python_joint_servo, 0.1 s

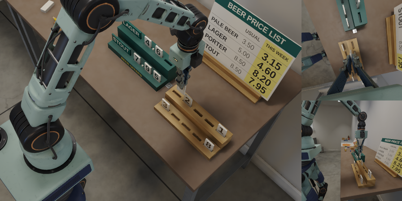R joints 10 27 2 105 -2 49 -96, 501 -69 173, -1 -1 -100, 100 0 -1, 5. Torso joints 438. Base. Camera -56 -502 1145, 37 39 -84, 74 -67 1
arm.servo_j([0.175, 0.468, 0.042, 1.825, -0.034, 0.855, -1.682])
arm.gripper.move(0.005)
torso.move(0.438)
base.move(0.000, 0.000, 0.000)

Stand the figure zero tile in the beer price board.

arm.servo_j([0.091, 0.508, 0.060, 1.746, -0.040, 0.891, -1.581])
arm.gripper.move(0.000)
